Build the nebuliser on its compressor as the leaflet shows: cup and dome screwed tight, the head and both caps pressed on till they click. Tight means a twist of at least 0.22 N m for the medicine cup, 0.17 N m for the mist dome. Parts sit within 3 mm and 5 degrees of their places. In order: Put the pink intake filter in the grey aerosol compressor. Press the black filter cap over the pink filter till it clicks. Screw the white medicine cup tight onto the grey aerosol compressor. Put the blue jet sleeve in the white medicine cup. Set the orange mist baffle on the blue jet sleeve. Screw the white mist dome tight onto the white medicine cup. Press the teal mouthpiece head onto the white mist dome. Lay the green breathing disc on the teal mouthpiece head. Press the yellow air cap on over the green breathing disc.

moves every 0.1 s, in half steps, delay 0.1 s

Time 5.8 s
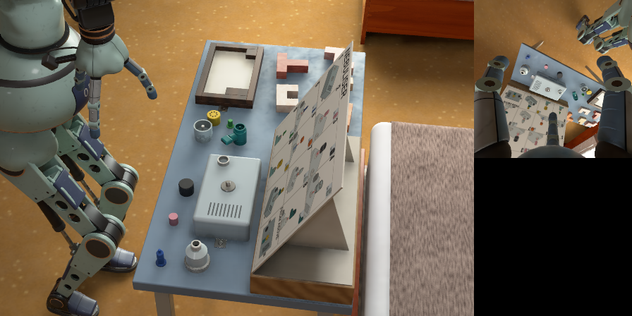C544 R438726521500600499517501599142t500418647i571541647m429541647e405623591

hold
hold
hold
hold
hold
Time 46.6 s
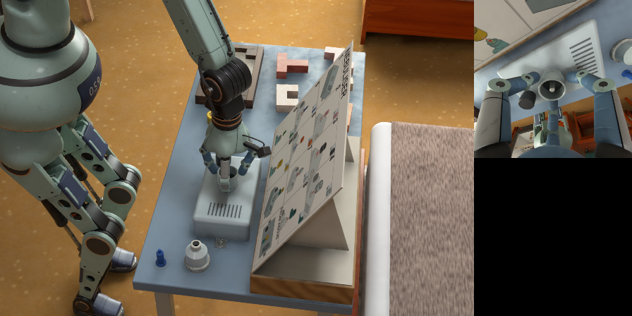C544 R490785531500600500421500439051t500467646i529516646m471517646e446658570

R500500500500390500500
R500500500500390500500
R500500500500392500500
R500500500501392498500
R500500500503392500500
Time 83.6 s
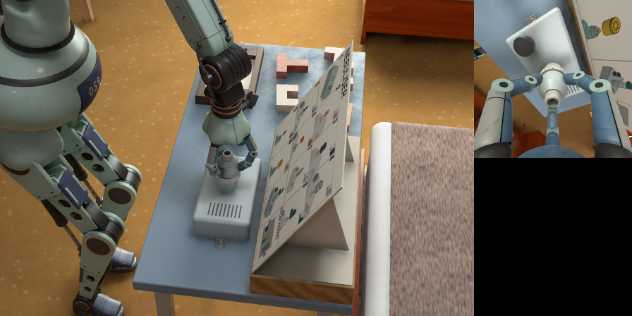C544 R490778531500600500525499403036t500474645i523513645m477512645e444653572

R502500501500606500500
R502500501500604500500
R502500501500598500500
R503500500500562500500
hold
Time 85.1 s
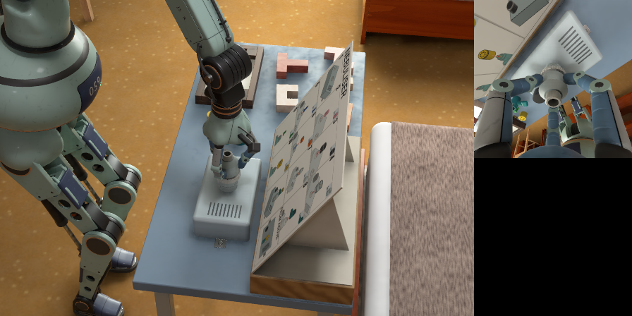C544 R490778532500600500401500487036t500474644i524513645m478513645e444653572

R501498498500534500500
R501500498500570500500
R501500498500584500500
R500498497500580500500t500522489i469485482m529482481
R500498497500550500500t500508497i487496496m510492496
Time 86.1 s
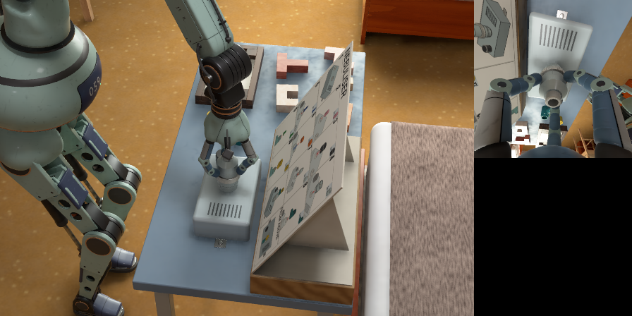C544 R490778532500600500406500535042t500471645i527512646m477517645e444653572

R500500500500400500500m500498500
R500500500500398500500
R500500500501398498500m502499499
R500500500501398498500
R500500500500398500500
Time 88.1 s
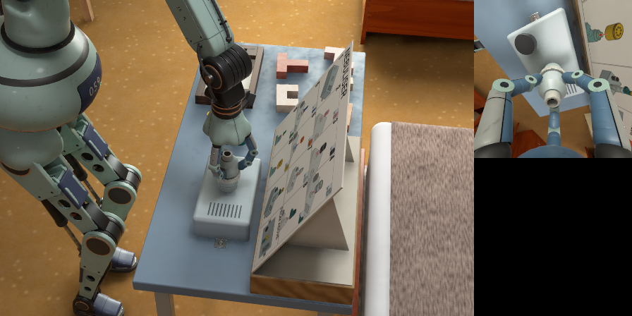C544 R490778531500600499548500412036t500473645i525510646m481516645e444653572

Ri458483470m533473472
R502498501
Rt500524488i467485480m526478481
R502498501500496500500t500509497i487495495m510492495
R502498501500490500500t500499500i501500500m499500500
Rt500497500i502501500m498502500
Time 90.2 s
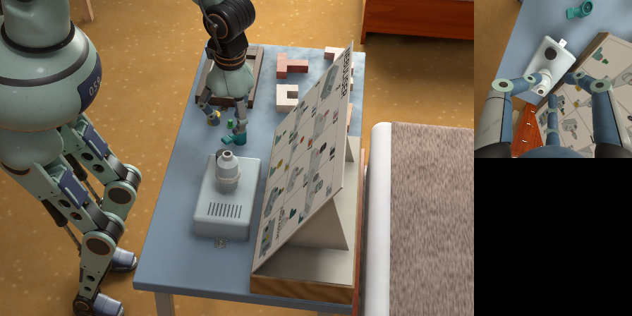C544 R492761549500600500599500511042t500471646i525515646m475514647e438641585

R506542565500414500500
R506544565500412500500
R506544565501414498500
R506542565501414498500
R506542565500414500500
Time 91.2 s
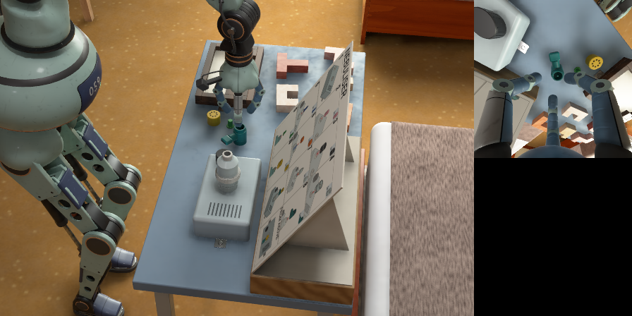C544 R495786583500600500489500599043t500471647i525515646m474515646e452650596

R501536508
R500520500
hold
hold
R500516500
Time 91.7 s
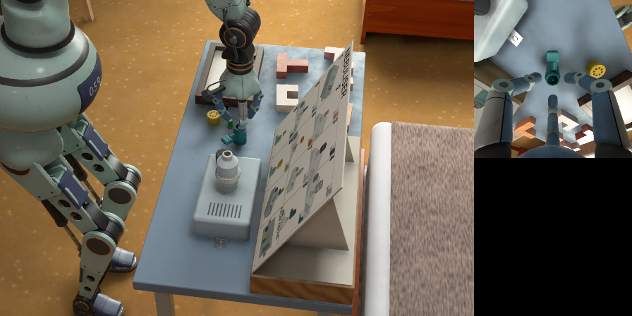C544 R495791584500600500484500599043t500471647i525515646m474515646e455653596

R500534500
R503542500
R502536501t500506500i496497500m505497500
R500522500t500504499i497498499m504498499
R500510500t500514495i483490493m517490493
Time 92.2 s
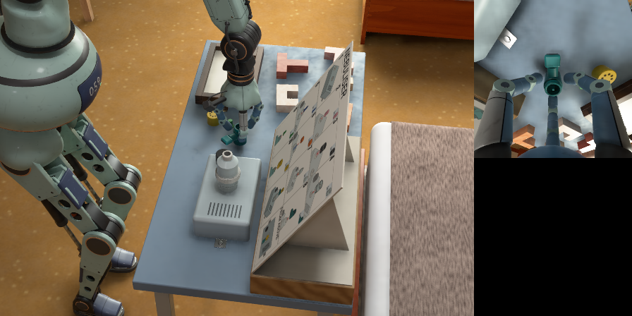C544 R496800584499600500484500599036t500475646i523513646m477513646e459660595

Rt500505500i497498500m504498500
Rt500498501i502501501m498501501
Rt500511495i486492493m515492493
Rt500524487i471483480m530483480
R500498500t500530481i464479471m536479470
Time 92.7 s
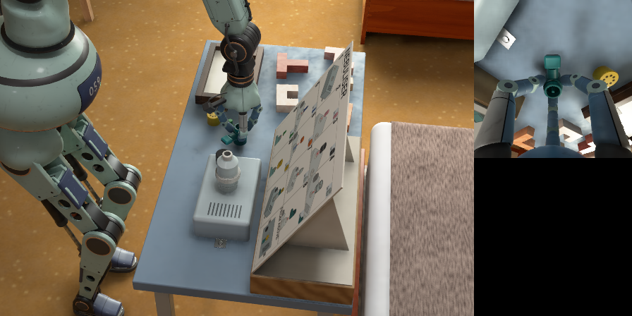C544 R496800584500600500484500599026t500479645i518510644m482510645e460660595

R500486500t500529482i465480472m535480471
R500472500
R499454494501502498500t500528483
R499440486500504500500
R497432463500514500500
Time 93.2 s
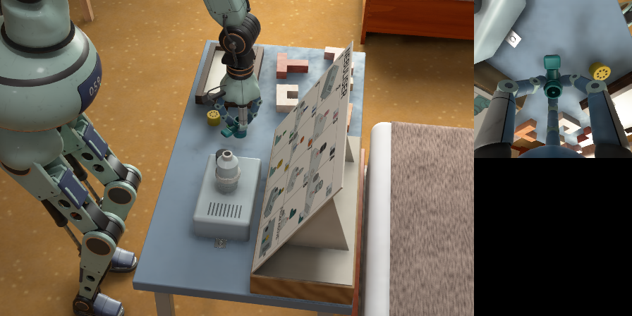C544 R496791582500600500486500599025t500480644i518510644m483510645e455653595

R494432441500524500500
R492436426500528500500
R491440420500528500500
R492444418500530503500
R491446417500530503500
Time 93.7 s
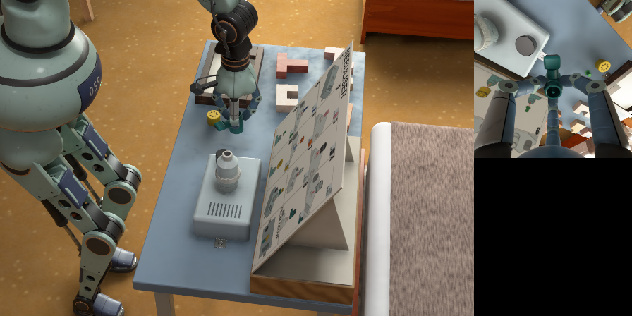C544 R493774563500600500511499599025t500480644i518510644m483510645e444644588

R491446417499528502500
R491444417500528500500i465481472
R492444416500528500500
R492448418499528502500
R493464427499524502500
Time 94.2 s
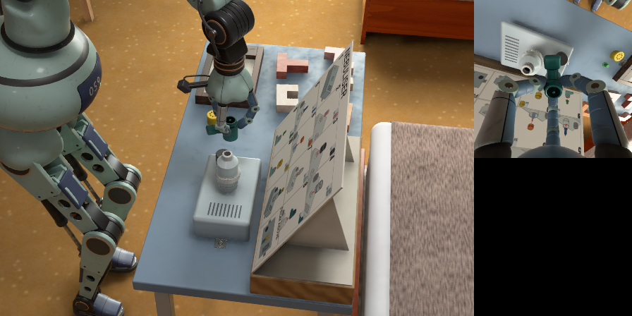C544 R491759540500600501537499593025t500480644i518510644m482510645e437642581

R494482438500516500500
R497504463500508500500
R497520487
R500518500
R502508501497500500500
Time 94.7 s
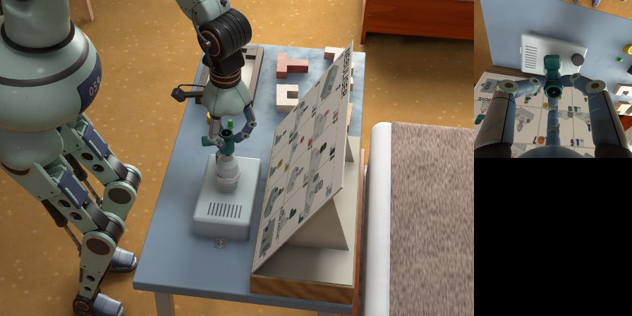C544 R489759532500600501545499589025t500480644i518510644m482510645e437644577

hold
hold
R500502500
R501508498500502500500t500527483i464482472
R500512500500512500500
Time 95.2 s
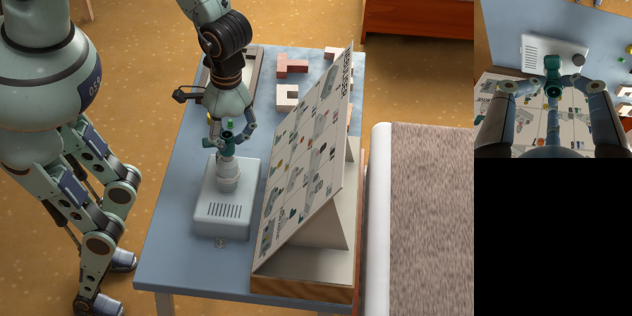C544 R490760531500600500545500589025t500480644i518510644m482510645e438645577

R500512500500524500500
R500510500500530500500
R500510500500528500500
R500514500500518500500
R500518500
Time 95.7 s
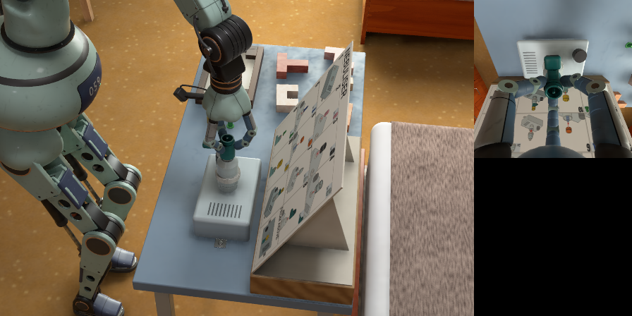C544 R490763531500600500564500577024t500481644i518511644m482510645e439646576

R500520500
R500524500
R500520500
Ri466480474m534480473
hold
hold
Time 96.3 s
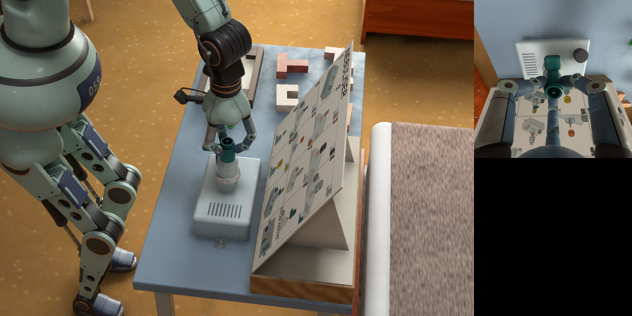C544 R490764531500600500564500577024t500480644i518510644m482510644e439647575

R500504500
R500496500
R500494500
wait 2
R500498500t500515493i481489489m520489489
Rt500499500i499500500m501500500
R500500500t500498500i501501500m498501500
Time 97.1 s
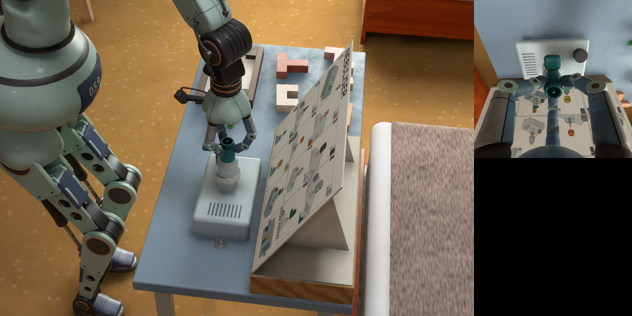C544 R490764531500600500564500577027t500479645i519511645m482510645e439646576

Rt500497500i503502500m497501500
hold
R500500500
R500496500m499501500
R500480500t500497501i502501501m497502501
R500460503t500501502i499500502m502500502
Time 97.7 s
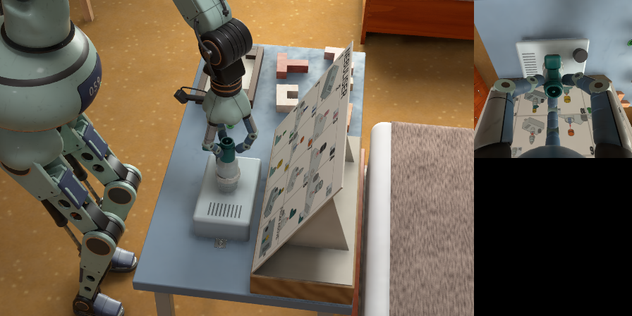C544 R490763531500600500564500577033t500476645i522513645m478512645e438646576

R498442514500502500500t500501502
R499442530500504500500t500503501i497498501
R500480557500506500500t500505500i496497500m504498500
R500526578502506501500t500501500i499499500m502499499
R499552585502506501500t500508497i490494496m511493495
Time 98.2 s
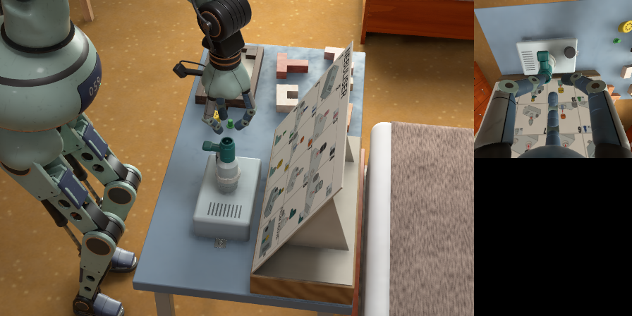C544 R490754541500600500567500575027t500479647i519511647m481511647e435639584

R498558584500508500500t500501500i499499500m501499500
R498558584500508500500t500507497i491495496m509495496
R498558584500508500500t500498502i502501502m496502502
R499560582500508500500
R498560581501506498500
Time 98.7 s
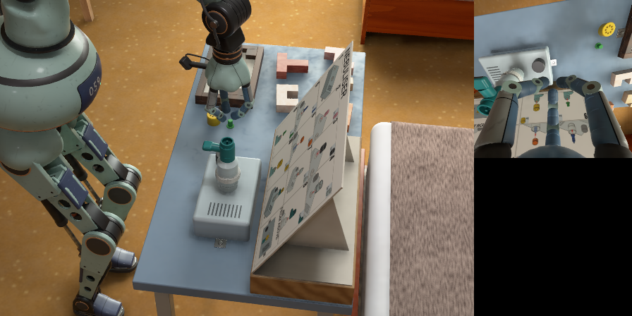C544 R489770564500600499572501570016t500483646i514508645m487508645e441641591

R499558582501506498500
R498558584502508501500t500499500i501501500
R499560582500508500500
R499560580501508498500
R498554571501506498500
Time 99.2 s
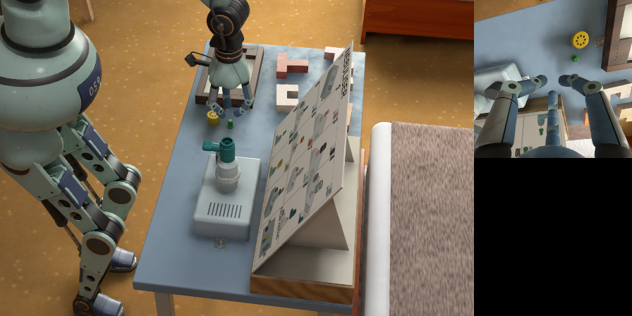C544 R490786587500600499576500564023t500480647i517510647m483509647e451648599

R498550556500504500500
R499542533
R500534513
R500518503
hold
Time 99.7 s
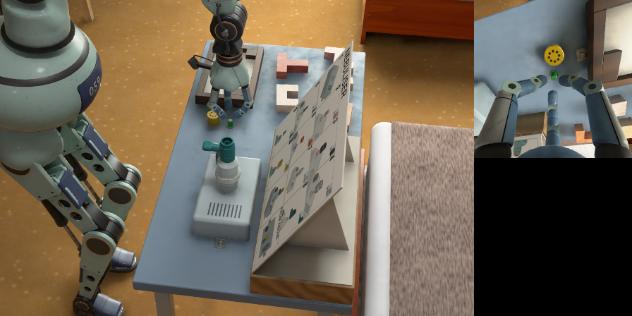C544 R489798597500600500578500562023t500480647i517510647m483509647e458655602

hold
hold
hold
R500512500
R502524501
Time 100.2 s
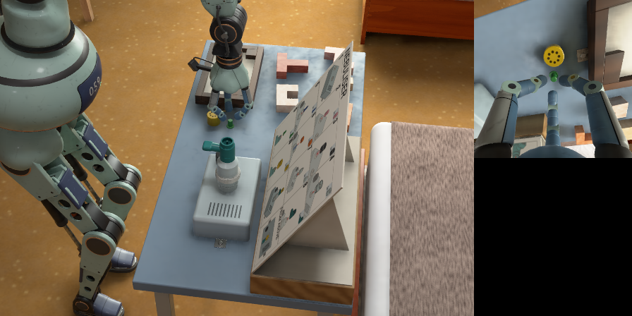C544 R489799597500600500578500562023t500480647i517510647m483509647e458655602

R502528501
R502522501t500506500i496497500m504498500
R500514500
R500506500t500506500i496497500m505498500
Rt500502500i498499500m503499500
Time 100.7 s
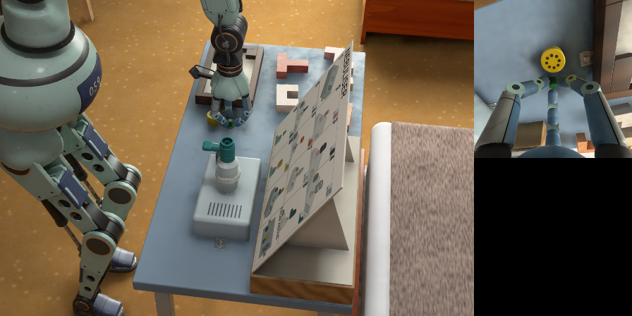C544 R490804597500600500578500562014t500486647i513507647m487508647e461659602

Rt500508496i491495495m509495495
Rt500501500i497499500m502498500
Rt500505498i494497497m505497497
R500498500t500510495i488493493m512493493
R500486500t500515492i483490488m518490488
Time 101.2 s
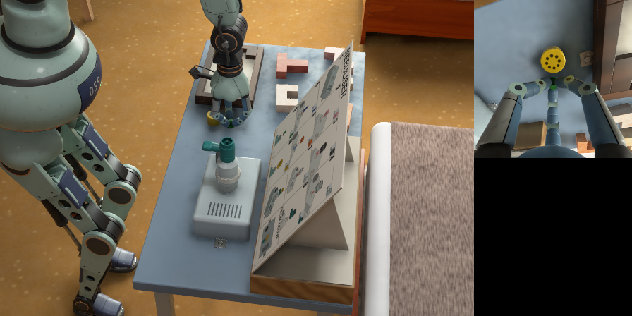C544 R490804597500600500578500562007t500489646i510506646m489506646e461659602

R501472498t500512494i485492491m515492491
R501452493i486492492
R498438483502502501500t500511494i487492492m514492492
R500430459m513492492
R501430436500502500500t500510494
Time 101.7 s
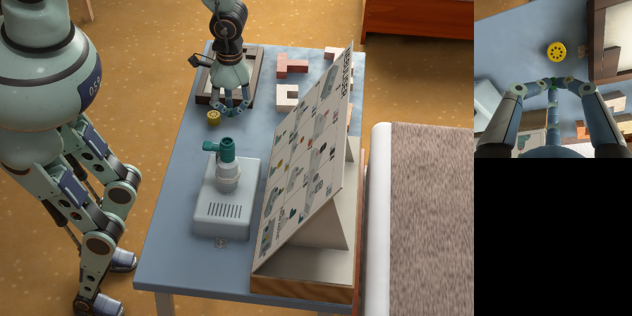C544 R490790593500600500579500562007t500490646i510506646m490506645e453649600

R501434420500502500500t500510495i488493493m513493493
R499440416
R499442413499502502500i487492492m514492492
R502444413
R501444415500502500500i487493493m513493493
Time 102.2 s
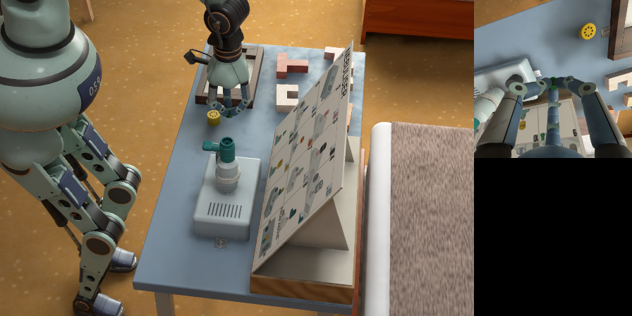C544 R489773570500600500580500560007t500489646i510505646m490506646e442641592

R499444413500502500500t500510495i488493493m512493493
R500442412t500509495i488494493m511493493
R500442412499502502500i489494493
R502444413i489494494m511494494
R501446415500502500500
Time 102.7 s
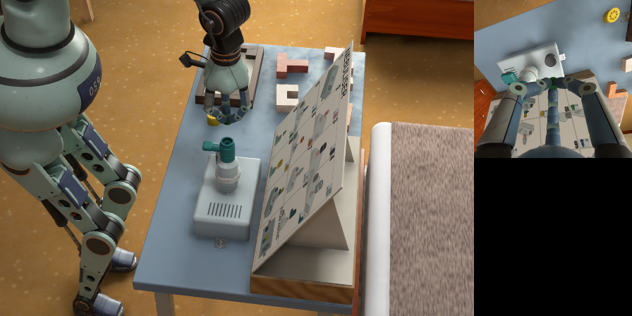C544 R489757546500600500581500559007t500489646i510506646m490506646e435639585

R500458419500502500500i488493493m512494493
R499476432m512493493
R500502459
R500522487
R501520498
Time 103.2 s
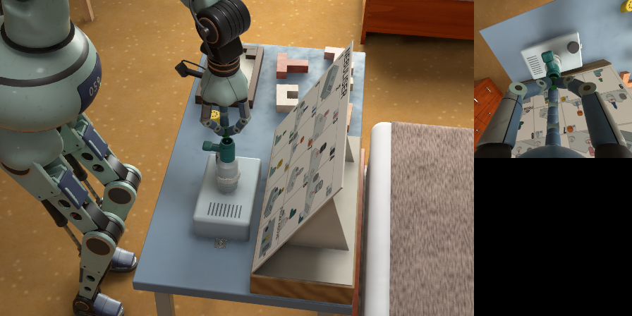C544 R489753531500600501581500558007t500489646i510506646m490506646e435642578

hold
R502500501498502499500
hold
hold
R500504500
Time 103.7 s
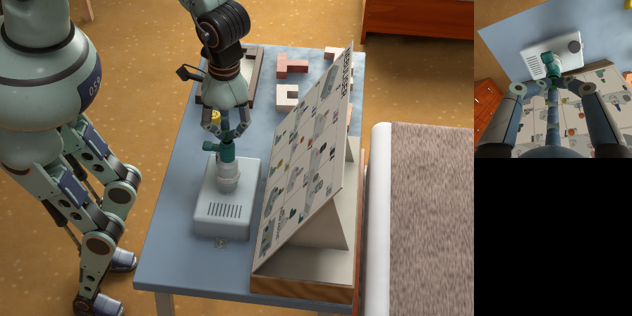C544 R489754532500600500582500558007t500489646i510506646m490506646e435642578

R501508498500502500500
R503510500500514500500
R502512501500528500500
R500512500500536500500
R500510500500536500500
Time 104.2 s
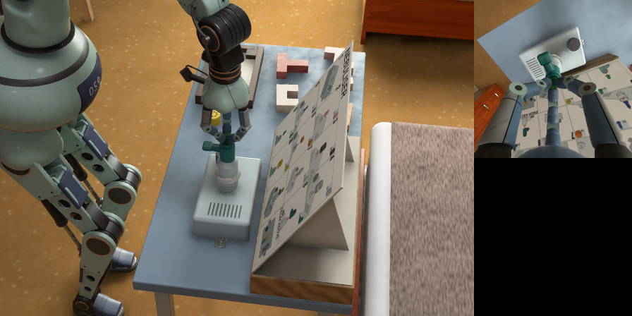C544 R489757532500600500591500542007t500489646i510506646m490506646e436643577

R500506500500522500500
hold
hold
Rt500507497i491494495m510495495
R500500500t500502499i497498498m503498498
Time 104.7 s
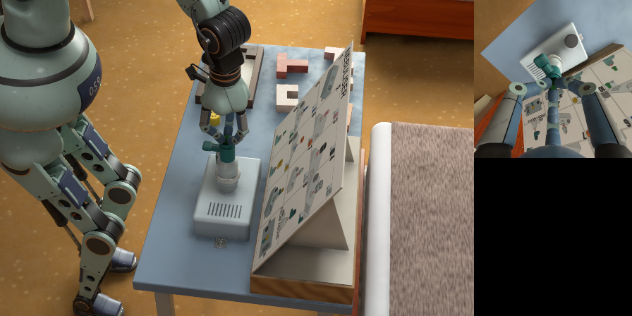C544 R489758531501600500594500533007t500489646i510506646m490506646e437643577

Rt500499500i501501500m499500500
Rt500497500i503502500m497501500
Rt500495500i504502500m496502500
Rt500493500i505503500m494503500
hold
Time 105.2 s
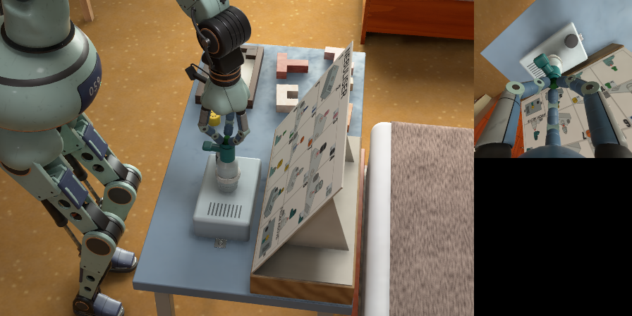C544 R489758531501600500594499533017t500484646i515508646m486508646e437643577

Rm498501501
hold
hold
R500478503t500489501i509505501m491505500
R498462512500498500500
R492482540500486500500t500492500
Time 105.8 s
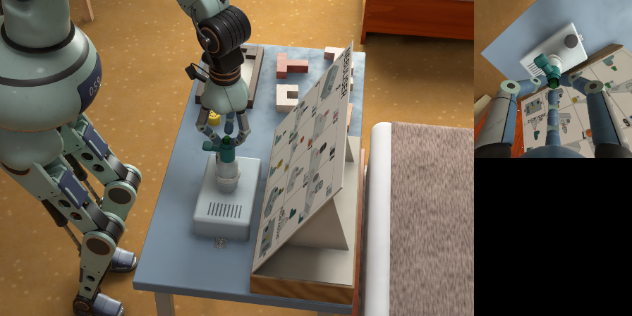C544 R490755532501600500594499534033t500475647i521512647m480512647e435641579

R488518574502472501500i503502500
R486542589502462501500
R485554594500456500500
R484556591500454500500
R484558591500454500500
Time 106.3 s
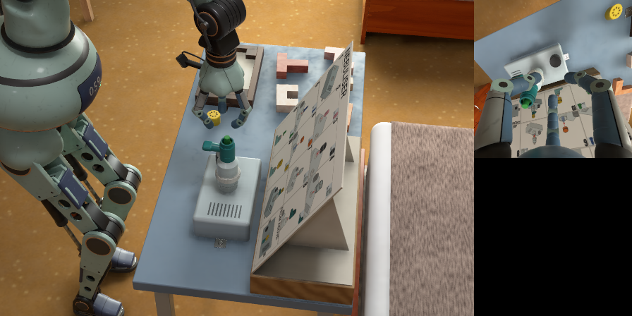C544 R486762553500600500579500561044t500470647i526515647m474515647e436638588

R484558591500454500500
R486558589500454500500
R486556589503454500500
R484558591503452500500
R484558591500454500500
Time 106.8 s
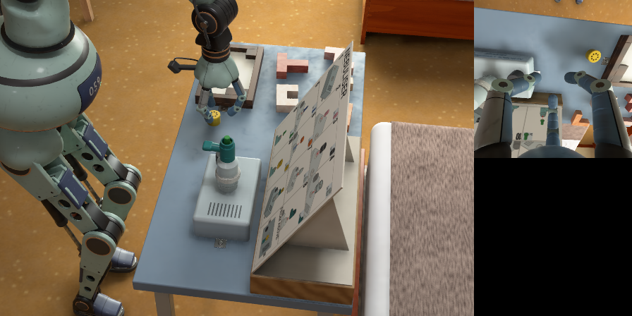C544 R482778578500600500545500589044t500470647i526515647m474515647e443641595

R486558589500454500500
R486554582503458500500
R488550568503464500500
R493542543500478500500
R496532523500492500500
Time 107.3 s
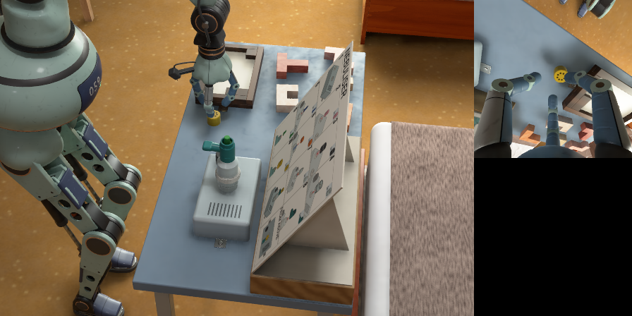C544 R479793599500600500508500600044t500470647i526515647m474515647e453649604

R498518509
hold
hold
R502516501
R503532503
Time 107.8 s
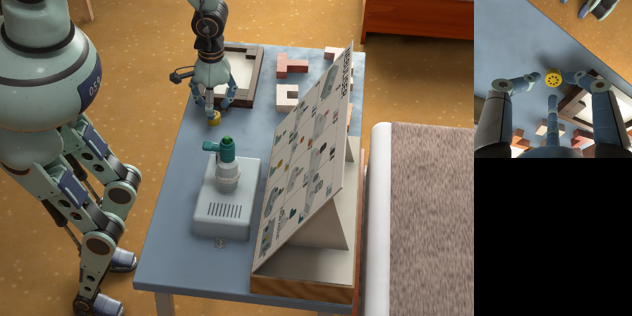C544 R479797601500600500507500600044t500470647i526515647m474515647e456652604

R503534503
R502530501t500506500i494497500m506497500
R499520502t500504499i496497498m504498498
R500508500t500514495i482490492m518490492
Rt500504500i496498500m504498500
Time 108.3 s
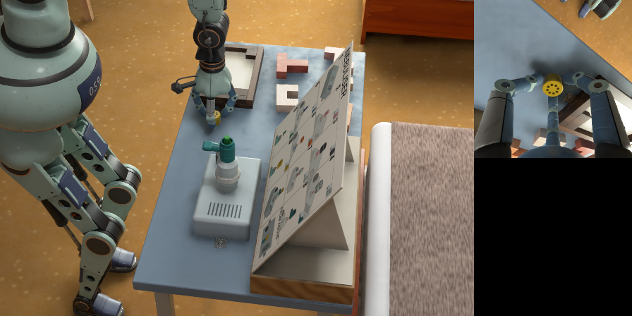C544 R479804601500600500507500600034t500475646i521512646m479512646e460657604

Rt500499501i501500501m499500501
Rt500512495i484491492m515491492
Rt500525486i470482478m530483478
R500498500t500531481i464479471m535480471
R500486500i465480472m534481473
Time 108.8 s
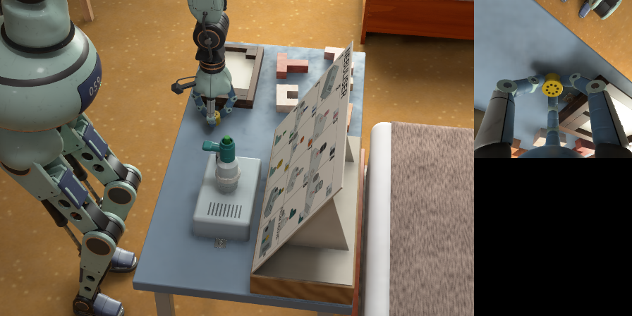C544 R479804601500600500507500600026t500478645i518510645m483510644e460657604

R500470500t500529482m533481474
R500448497500502500500
R502430488500508500500t500528483
R507420464500520500500
R510422438500528500500
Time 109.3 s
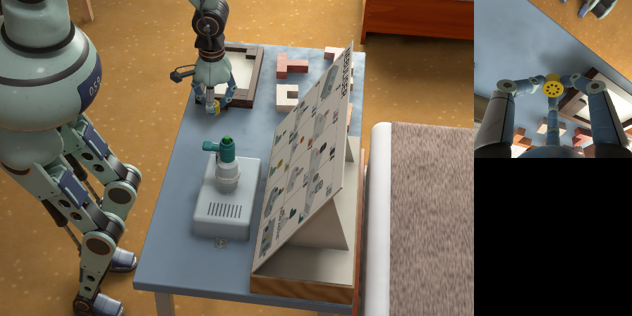C544 R480791599500600500512500599025t500479644i518511644m483510644e449645603

R512432419500532500500
R516440409500534500500
R515444406500534503500
R517446408499534502500i466478471
R517446408499534502500
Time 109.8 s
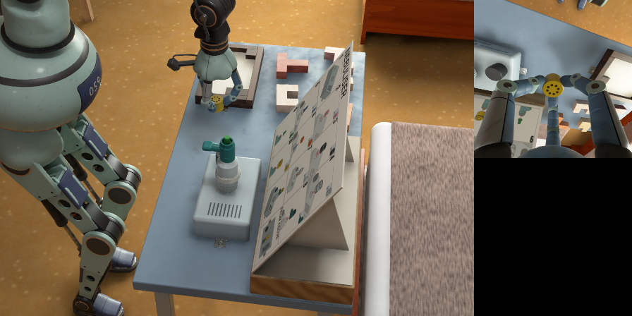C544 R483773576500600501542499591025t500479644i518511644m483510644e439638594

R515448406499534502500
R515448406500532500500
R515446406500532500500
R515446403497534500500
R517450405497534500500
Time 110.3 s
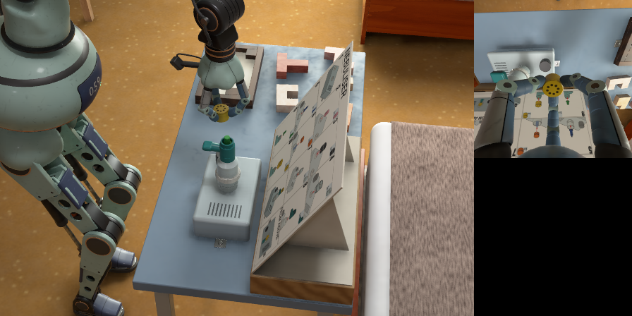C544 R487758550500600501568499573025t500478644i518510644m483510644e434638586

R515462413500528500500
R513476425500522500500
R508502452
R503524484
R500522500
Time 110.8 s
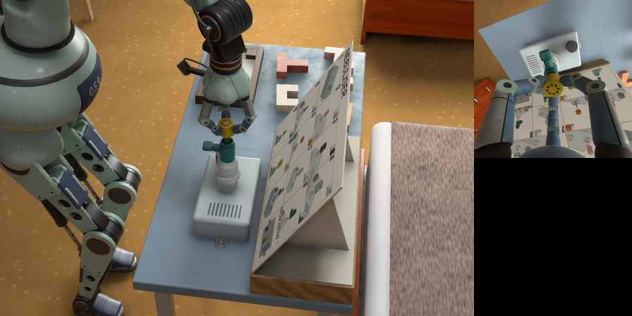C544 R490753531500600501581500558025t500478644i518510644m483510644e436642578

hold
Rm532480475
hold
hold
R501504498
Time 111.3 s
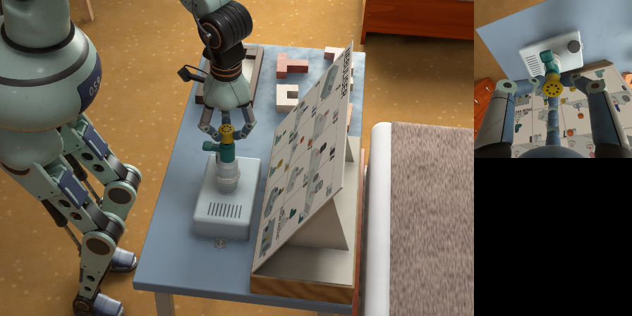C544 R490755532500600500581500559025t500478644i518510644m483510644e436643578

R501508498500504500500
R500512500500516500500
R500512500500530500500
R500512500499536502500
R500514500499534502500
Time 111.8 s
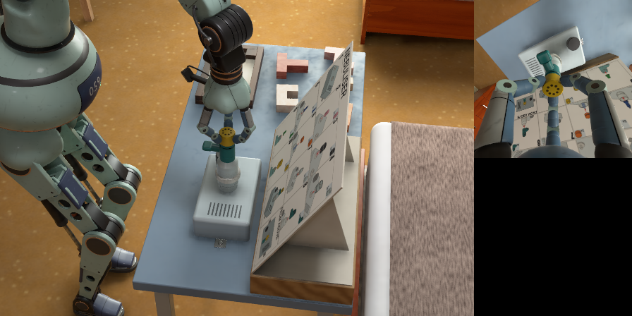C544 R490757531500600500591500542025t500478644i518510644m483510644e437644577

R499516502500522500500
R499520502
R499524502
R499524502i467481475m534480473
R499524502
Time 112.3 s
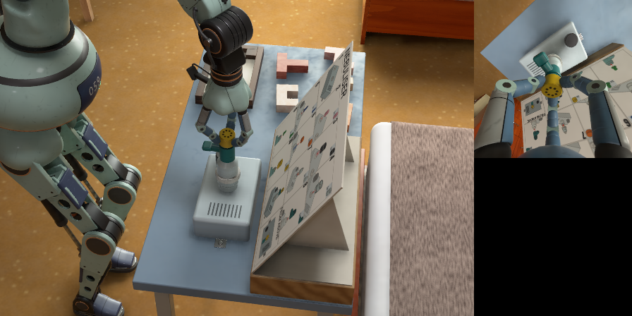C544 R490758531500600500594500534025t500478644i517510642m482510644e437644577

hold
hold
R499516502
R499508502
R502502501
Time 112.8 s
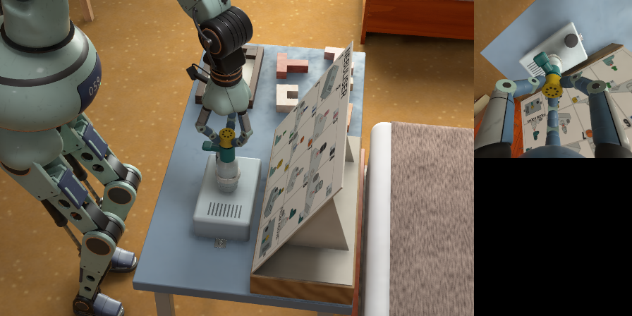C544 R490757531500600500594500534025t500478644i517511642m482510644e437644577

R502496501
R500490500
R500486500
R500490500i467479474m534481473
hold
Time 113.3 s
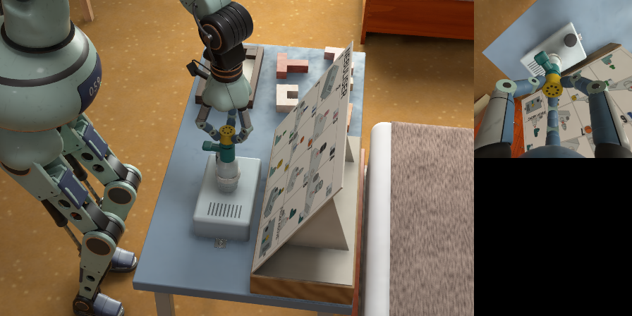C544 R490755531500600500594500533025t500479644i517511643m482510644e436643578

hold
R499504502
R499508502500502500500
R500512503500516500500
R502512501500530500500
R500512500500536500500
